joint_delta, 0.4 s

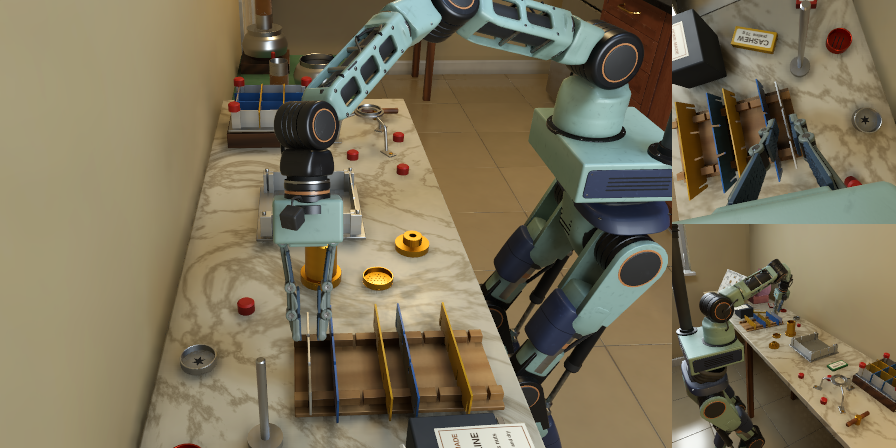R joints -11 69 46 57 -29 53 -46, 593 447 95, 1 38 -92, 100 0 1, 22. Torso joints 388. Base. Camera 611 1157 704, -6 -85 -53, -100 7 1

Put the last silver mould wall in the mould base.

R495530488495495473493500 B500500500
